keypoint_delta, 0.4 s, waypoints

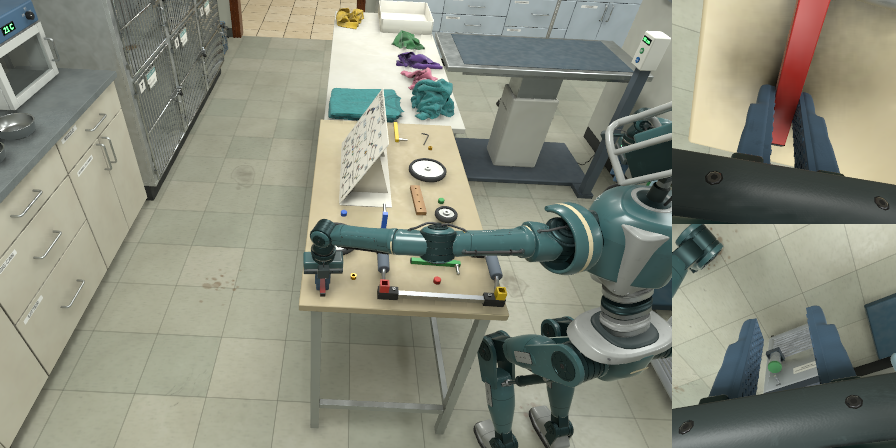R 993 886 1314, 0 100 0, 22 0 97, 34. L -1 1048 922, 0 100 0, 100 0 6, 15. Base. Camera 1882, 2 66 75, 100 -4 0

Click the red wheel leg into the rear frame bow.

R490459529501501501501501501 L500466500485500499514500501 B500500500
